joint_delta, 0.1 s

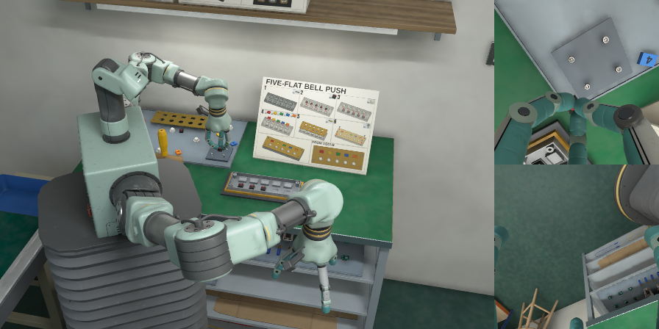R joints -17 118 19 109 -94 98 86, 383 -437 276, 0 0 -100, 0 100 0, 142, tips 0 -82 147, 71 41 147, -71 41 147. L joints 78 75 -88 119 -135 102 75, 393 411 81, 5 9 -99, 48 87 10, 4, tips 0 6 145, 11 -4 147, -12 -5 147. Torso joints 354. Base. Camera -16 -1226 1254, 24 76 -60, 95 -30 0

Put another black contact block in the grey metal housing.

R501499500500500500500500 L509383503474478544561496t500499500i494501497m506501497 B500500500
